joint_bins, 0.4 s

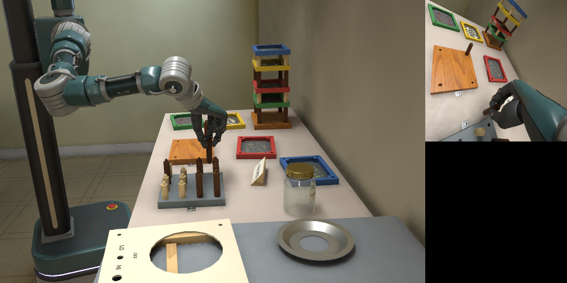R joints -34 69 51 75 101 -79 -59, 362 -611 97, 1 0 -100, 89 46 1, 5, tips 15 38 124, 24 55 125, 6 59 125, -10 40 61, -21 40 55. Torso joints 490. Base. Camera 55 -1616 469, 29 90 -33, 95 -32 -4

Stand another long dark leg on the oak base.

112 100 141 208 105 135 183 0 127 128 128 128 128 128 128 128 128 128 129 126 128 129 126 128 128 128 128
